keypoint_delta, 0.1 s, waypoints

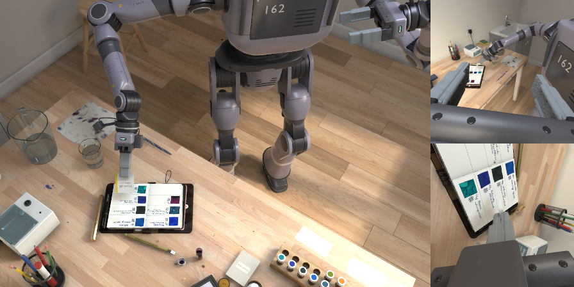R -251 1038 689, -6 72 -70, 1 -70 -72, 0. L 342 650 869, -97 22 -2, 2 15 99, 94. Camera 1137, 1 79 61, 100 -1 0

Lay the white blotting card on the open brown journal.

R496500500500499500500499500 L500500500
